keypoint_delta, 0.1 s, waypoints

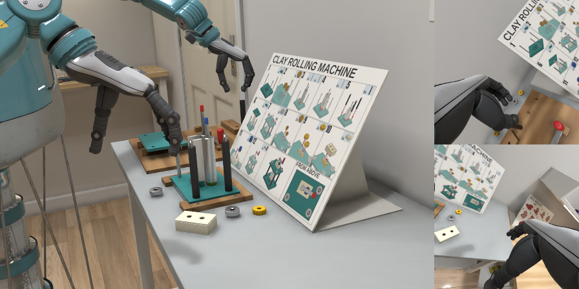R -130 181 620, 0 100 0, 98 0 -18, 96, tips 15 -12 123, 21 106 124, 4 106 125. L 33 222 1251, 0 100 1, -100 0 1, 30, tips 15 -25 124, 24 -69 125, 7 -69 126. Base. Camera 393, -2 29 96, 100 8 0

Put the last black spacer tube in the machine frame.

R500500500 L506504524498501507507499508t499501500i500500500 B500500500
